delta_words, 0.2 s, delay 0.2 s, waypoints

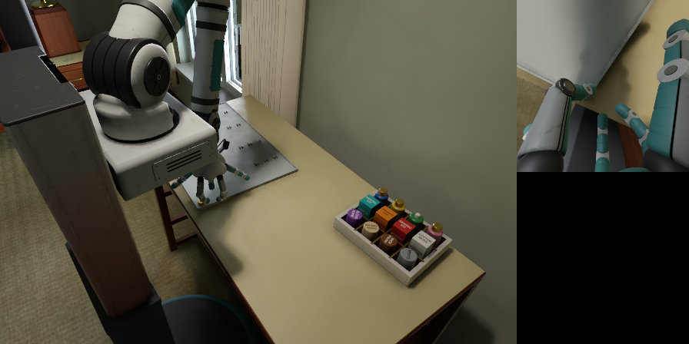R -141 728 772, 1 100 0, 17 -1 -99, 44, tips 0 -30 147, 113 -37 129, 18 24 147, -18 24 147, -113 -37 129. Base. Camera 799, 0 64 77, 100 0 0

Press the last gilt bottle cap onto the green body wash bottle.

R left 40 down 16 away 10 cw 2 close 1t500501499i500501501m500500500r500500500l500501500 B500500500
